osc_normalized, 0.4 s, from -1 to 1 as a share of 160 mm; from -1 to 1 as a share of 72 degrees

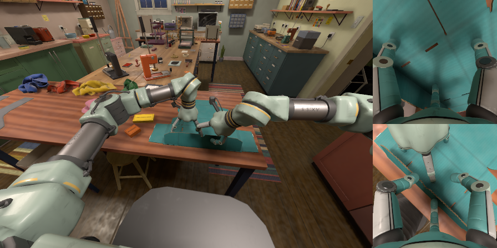R 484 -25 85, 42 42 -80, 32 -90 -30, 73, tips 0 -44 147, 38 22 147, -41 22 146. L 542 66 14, 0 0 -100, 100 -5 0, 142, tips 0 83 146, 71 -41 146, -72 -40 146. Base. Camera 106 11 463, 73 11 -68, 14 -99 0

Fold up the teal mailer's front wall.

[-0.141, -0.143, 0.011, 0.010, -0.007, -0.033, 0.07, 0.000, 0.000, 0.000, 0.000, 0.000, 0.000, 0.012, 0.001, -0.001, 0.002, 0.003, -0.001, 0.000, 0.000, 0.000, -0.89, 0.000, -0.008, 0.000, -0.002, 0.006, 0.001, 0.004, -0.010, 0.001, 0.000, 0.000, 0.000]
